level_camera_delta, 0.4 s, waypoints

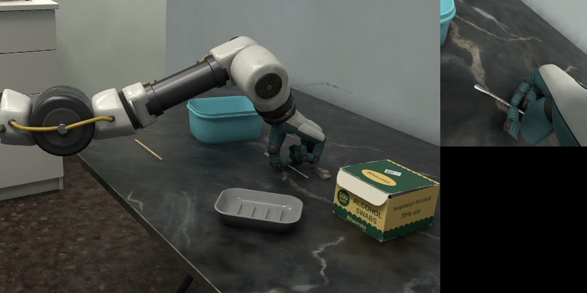R 144 413 963, -4 100 8, 84 -1 54, 0, tips 18 36 105, 19 52 107, 6 43 71, -10 40 63, -21 39 57. Camera 407, 2 36 93, 100 -5 0

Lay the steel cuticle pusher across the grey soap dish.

R499488500500500501501t500502499i500498499m500500495r500500497l500500497
